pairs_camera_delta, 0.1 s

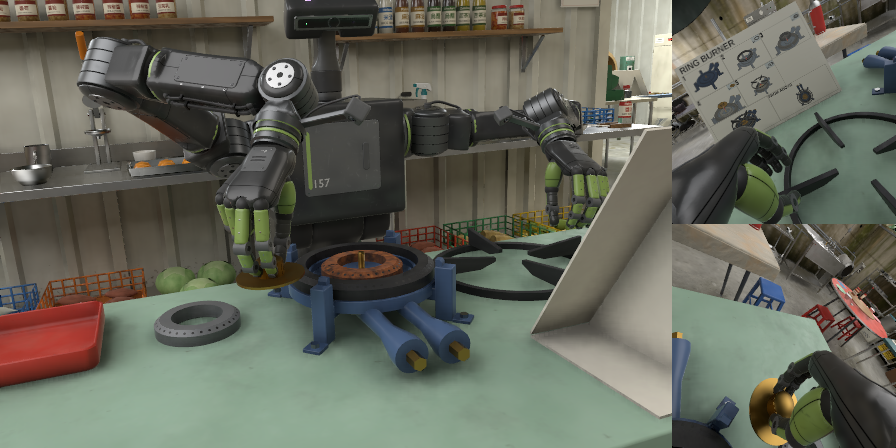R -78 45 690, 5 97 25, -40 25 -88, 24, tips 14 25 124, 24 62 125, 6 66 125, -10 43 56, -22 42 51. L 381 -8 957, -11 99 4, -30 -7 95, 32, tips 15 -23 124, 21 -71 125, 4 -70 125, -12 -71 121, -27 -73 110. Base. Camera 325, -5 -97 -25

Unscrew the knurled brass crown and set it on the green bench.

R: position x=-28 y=+27 z=-25 rotation rx=-0.8 ry=-3.3 rz=-1.0 grip=-15 thumb thumb_x=+2 thumb_y=+17 thumb_z=-5 index index_x=-1 index_y=-6 index_z=-2 middle middle_x=+0 middle_y=-11 middle_z=-4 ring ring_x=+0 ring_y=+0 ring_z=+0 little little_x=+0 little_y=+0 little_z=+0 | L: position x=+0 y=+0 z=+0 thumb thumb_x=+0 thumb_y=+0 thumb_z=+0 index index_x=+0 index_y=-1 index_z=+0 middle middle_x=-1 middle_y=-1 middle_z=+0 ring ring_x=+0 ring_y=-1 ring_z=+0 little little_x=+0 little_y=+0 little_z=+0 | base forward=+0 left=+0 turn_left=+0.0
